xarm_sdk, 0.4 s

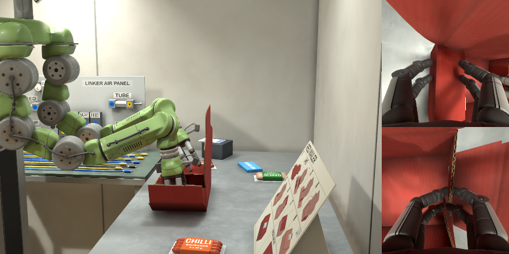R 556 -110 30, 18 -1 -98, -4 -100 0, 0, tips 18 1 143, 18 14 145, -18 7 143, -18 -7 142. L 592 117 86, 50 -30 -82, -2 -94 33, 50, tips 18 33 146, 18 -33 146, -18 -35 147, -18 37 148. Base. Camera 702 -1568 531, -7 98 -17, 100 7 -1
right.set_servo_cartesian([556.0, -110.2, 30.0, 180.0, -10.6, -2.5])
right.set_gripper_position(0)
right.move_thumb(18.5, 0.8, 142.7)
right.move_index(18.4, 14.3, 144.7)
right.move_middle(-18.4, 7.2, 142.7)
right.move_ring(-18.4, -7.0, 142.5)
left.set_servo_cartesian([592.0, 117.0, 86.2, 157.9, -28.2, 9.8])
left.set_gripper_position(335)
left.move_thumb(18.3, 32.9, 146.3)
left.move_index(18.4, -32.8, 146.5)
left.move_middle(-18.4, -34.8, 146.7)
left.move_ring(-18.4, 37.0, 147.5)
base.move(0.0, 0.0, 0.0)

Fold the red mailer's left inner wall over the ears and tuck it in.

right.set_servo_cartesian([554.5, -111.0, 20.3, 180.1, -9.6, -2.6])
right.move_thumb(18.4, 9.3, 138.1)
right.move_index(18.4, 0.5, 140.2)
right.move_middle(-18.4, -2.2, 139.5)
right.move_ring(-18.4, 2.2, 139.4)
left.set_servo_cartesian([594.9, 118.1, 77.9, 160.9, -31.2, 8.8])
left.set_gripper_position(286)
left.move_thumb(18.3, 28.9, 146.3)
left.move_index(18.4, -27.8, 146.5)
left.move_middle(-18.4, -33.8, 146.7)
left.move_ring(-18.4, 38.1, 146.4)
base.move(0.0, -0.1, 0.0)
